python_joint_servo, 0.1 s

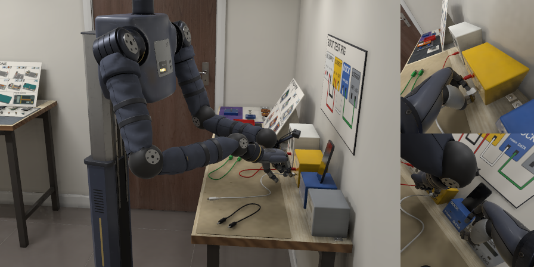R joints 25 24 -58 97 10 -33 27, 524 24 113, 31 26 -92, 70 59 40, 10, tips 15 29 124, 15 65 126, 6 43 74, -10 40 66, -21 39 59. L joints 17 5 -30 79 -32 -99 132, 532 228 46, 40 11 -91, 17 -98 -4, 4, tips 19 -34 124, 16 -60 125, 7 -45 62, -10 -43 56, -22 -42 50. Torso joints 837. Base. Camera 686 -1323 685, -30 90 -30, 95 32 1
right.servo_j([0.440, 0.423, -1.004, 1.692, 0.180, -0.579, 0.476])
right.gripper.move(0.010)
right.move_thumb(0.015, 0.029, 0.124)
right.move_index(0.015, 0.065, 0.126)
right.move_middle(0.006, 0.043, 0.074)
right.move_ring(-0.010, 0.040, 0.066)
right.move_little(-0.021, 0.039, 0.059)
left.servo_j([0.298, 0.090, -0.528, 1.376, -0.565, -1.720, 2.303])
left.gripper.move(0.004)
left.move_thumb(0.019, -0.034, 0.124)
left.move_index(0.016, -0.060, 0.125)
left.move_middle(0.007, -0.045, 0.062)
left.move_ring(-0.010, -0.043, 0.056)
left.move_little(-0.022, -0.042, 0.050)
torso.move(0.837)
base.move(0.000, 0.000, 0.000)

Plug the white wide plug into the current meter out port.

right.servo_j([0.441, 0.425, -1.004, 1.691, 0.182, -0.577, 0.476])
right.move_thumb(0.015, 0.028, 0.124)
right.move_middle(0.006, 0.044, 0.074)
right.move_ring(-0.010, 0.041, 0.066)
left.servo_j([0.310, 0.086, -0.525, 1.358, -0.563, -1.713, 2.303])
left.gripper.move(0.000)
left.move_thumb(0.019, -0.055, 0.116)
left.move_index(0.020, -0.039, 0.116)
left.move_middle(0.006, -0.044, 0.063)
left.move_little(-0.022, -0.042, 0.051)
